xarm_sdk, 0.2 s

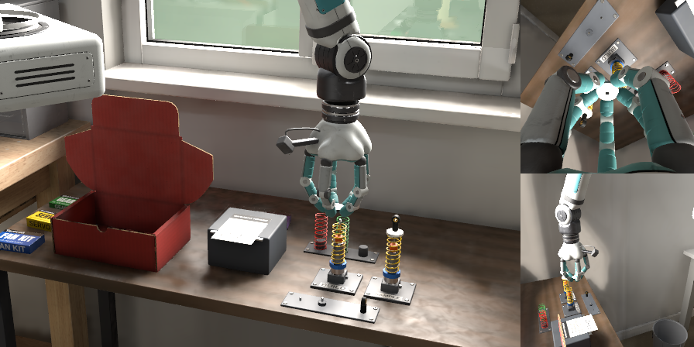R 564 -105 164, 0 0 -100, 91 42 -1, 23, tips 0 -19 147, 19 -6 146, 12 16 147, -12 16 147, -19 -6 147. Base. Camera -226 -966 661, 55 75 -36, 81 -59 1
arm.set_servo_cartesian([564.3, -104.7, 164.0, -179.7, 0.2, 114.8])
arm.set_gripper_position(126)
arm.move_thumb(0.0, -19.1, 146.6)
arm.move_index(19.0, -6.0, 146.1)
arm.move_middle(11.8, 15.9, 146.6)
arm.move_ring(-12.4, 16.0, 146.9)
arm.move_little(-18.5, -6.0, 146.9)
base.move(0.0, 0.0, 0.0)

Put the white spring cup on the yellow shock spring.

arm.set_servo_cartesian([581.0, -94.6, 162.1, -180.1, -0.1, 123.8])
arm.set_gripper_position(46)
arm.move_thumb(0.0, -14.3, 144.6)
arm.move_index(13.2, -4.7, 143.3)
arm.move_middle(8.0, 10.4, 143.4)
arm.move_ring(-8.9, 9.6, 143.9)
arm.move_little(-12.4, -3.3, 144.1)
